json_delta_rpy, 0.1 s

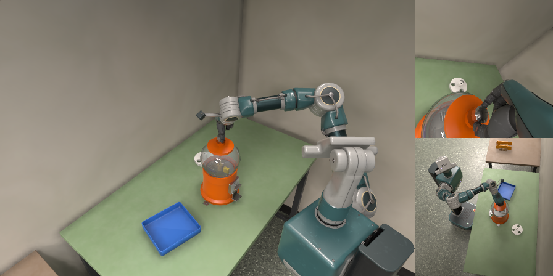R 585 -46 1175, -1 -2 -100, 87 -49 0, 15, tips 16 26 124, 15 69 125, 7 44 66, -10 40 59, -21 40 54. Base. Camera -162 555 1910, 64 -46 -61, -59 -81 -1

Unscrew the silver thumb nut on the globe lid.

{"arm": {"position": {"x": -0.4, "y": 0.3, "z": -0.2}, "rotation": {"roll": 0.0, "pitch": 0.0, "yaw": 11.4}, "grip": 0.00, "thumb": {"thumb_x": 1.0, "thumb_y": 2.1, "thumb_z": -1.0}, "index": {"index_x": 1.2, "index_y": -2.1, "index_z": -1.0}}}
